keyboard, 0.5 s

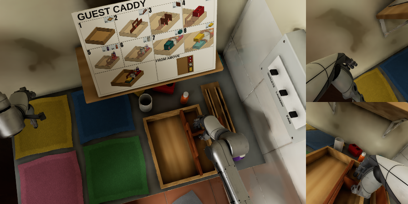R 201 1154 287, -22 98 -1, -27 -5 96, 24, tips 15 31 134, 25 71 135, 7 71 135, -12 71 131. L -429 983 324, 0 100 0, 32 0 -95, 104, tips 9 10 133, 25 -112 135, 6 -113 135, -11 -113 131. Base. Camera 2083, 1 94 34, 100 -1 0

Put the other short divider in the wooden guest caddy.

R> d11 r24 w3 k1 e13 x1
